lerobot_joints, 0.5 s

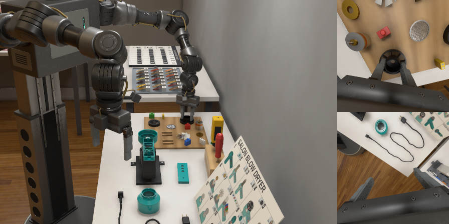R joints 110 20 -136 50 -70 39 -148, 670 -369 349, 0 0 -100, 100 -5 0, 110. L joints 75 60 -121 92 -45 -9 -143, 414 482 36, 1 0 -100, -99 -11 -1, 40. Torso joints 852. Base. Camera 1305 -1054 900, -50 76 -43, 83 56 2
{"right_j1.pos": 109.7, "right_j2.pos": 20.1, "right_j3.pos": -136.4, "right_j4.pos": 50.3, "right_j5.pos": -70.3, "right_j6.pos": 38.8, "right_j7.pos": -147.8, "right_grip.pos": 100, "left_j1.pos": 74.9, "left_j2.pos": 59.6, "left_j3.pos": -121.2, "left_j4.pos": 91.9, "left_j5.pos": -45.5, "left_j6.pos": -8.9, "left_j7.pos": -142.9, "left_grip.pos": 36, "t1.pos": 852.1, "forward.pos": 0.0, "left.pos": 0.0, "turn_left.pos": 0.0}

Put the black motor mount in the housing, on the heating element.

{"right_j1.pos": 109.6, "right_j2.pos": 19.9, "right_j3.pos": -136.7, "right_j4.pos": 49.7, "right_j5.pos": -70.3, "right_j6.pos": 39.2, "right_j7.pos": -148.1, "right_grip.pos": 100, "left_j1.pos": 81.9, "left_j2.pos": 59.8, "left_j3.pos": -118.4, "left_j4.pos": 102.8, "left_j5.pos": -55.8, "left_j6.pos": -11.4, "left_j7.pos": -133.2, "left_grip.pos": 31, "t1.pos": 852.1, "forward.pos": 0.1, "left.pos": 0.0, "turn_left.pos": 0.0}
